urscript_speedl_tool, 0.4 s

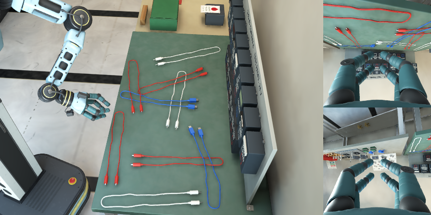R -580 886 308, 78 53 -34, 40 -1 92, 14, tips 19 -15 131, 19 15 131, -19 15 131, -19 -15 131. L -230 963 804, 85 52 7, -8 0 100, 12, tips 19 14 131, 19 -14 131, -19 -14 131, -19 14 131. Base. Camera 1112, 0 76 65, 100 0 0

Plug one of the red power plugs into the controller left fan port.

speedl(in_tool([-0.002, 0.004, 0.004, 0.00, 0.00, 0.00]), a=5) # right
rq_move(223) # right
set_thumb([0.000, 0.000, 0.000]) # right
set_index([0.000, 0.000, 0.000]) # right
set_middle([0.000, 0.000, 0.000]) # right
set_ring([0.000, 0.000, 0.000]) # right
speedl(in_tool([-0.002, 0.000, 0.006, 0.00, 0.00, 0.00]), a=5) # left
rq_move(227) # left
set_thumb([0.000, 0.000, 0.000]) # left
set_index([0.000, 0.000, 0.000]) # left
set_middle([0.000, 0.000, 0.000]) # left
set_ring([0.000, 0.000, 0.000]) # left
set_base([0.138, 0.112, 0.129])
